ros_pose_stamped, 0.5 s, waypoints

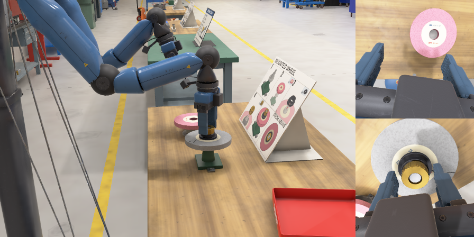R 605 -255 124, -1 0 -100, -52 -85 1, 58. L 540 92 230, 36 -10 -93, -12 -99 6, 94. Base. Camera 455 -1525 597, 4 94 -33, 100 -6 -3
right_pose: {position: {x: 0.6049, y: -0.2551, z: 0.1244}, orientation: {x: 0.963, y: -0.271, z: -0.003, w: 0.002}}
right_gripper: {position: 0.0580}
left_pose: {position: {x: 0.5403, y: 0.0923, z: 0.2296}, orientation: {x: 0.980, y: -0.053, z: 0.187, w: 0.039}}
left_gripper: {position: 0.0940}
base: {forward: 0.0000, left: 0.0000, turn_left: 0.000}

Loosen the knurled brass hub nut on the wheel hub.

right_pose: {position: {x: 0.6048, y: -0.2553, z: 0.1202}, orientation: {x: 0.963, y: -0.270, z: -0.001, w: 0.002}}
right_gripper: {position: 0.0180}
left_pose: {position: {x: 0.5396, y: 0.0922, z: 0.2299}, orientation: {x: 0.980, y: -0.053, z: 0.187, w: 0.039}}
base: {forward: -0.0005, left: 0.0000, turn_left: 0.000}
